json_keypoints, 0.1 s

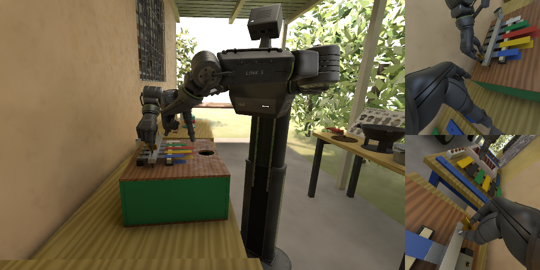R 555 -191 1099, 0 0 -100, 80 60 0, 6, tips 13 26 105, 13 52 105, 5 38 53, -8 35 47, -18 35 43. L 590 -21 1176, 0 0 -100, -8 100 0, 60, tips 13 11 103, 13 -87 104, 5 -37 62, -8 -34 55, -18 -32 50. Base. Camera 972 364 1318, -76 -59 -25, -62 79 2
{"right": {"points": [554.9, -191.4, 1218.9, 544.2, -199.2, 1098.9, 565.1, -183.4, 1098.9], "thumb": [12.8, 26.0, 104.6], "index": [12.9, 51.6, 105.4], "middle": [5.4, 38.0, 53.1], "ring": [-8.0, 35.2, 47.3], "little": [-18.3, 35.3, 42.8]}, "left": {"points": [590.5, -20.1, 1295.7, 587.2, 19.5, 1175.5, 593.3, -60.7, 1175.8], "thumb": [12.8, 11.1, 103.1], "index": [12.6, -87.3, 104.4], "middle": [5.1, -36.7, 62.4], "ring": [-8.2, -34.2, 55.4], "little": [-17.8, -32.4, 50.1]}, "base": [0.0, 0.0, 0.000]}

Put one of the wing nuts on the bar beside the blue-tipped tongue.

{"right": {"points": [554.7, -191.8, 1207.3, 546.6, -197.7, 1087.4, 562.5, -185.6, 1087.3], "thumb": [13.8, 40.5, 100.3], "index": [14.9, 37.6, 100.4], "middle": [5.3, 38.0, 53.0], "ring": [-8.1, 35.3, 47.2], "little": [-18.1, 35.3, 42.7]}, "left": {"points": [590.4, -20.4, 1295.8, 587.1, 19.1, 1175.6, 593.2, -60.7, 1175.9], "thumb": [12.8, 11.1, 103.2], "index": [12.5, -89.2, 104.3], "middle": [4.8, -36.0, 62.8], "little": [-17.7, -32.3, 50.1]}, "base": [-0.2, -0.1, 0.000]}
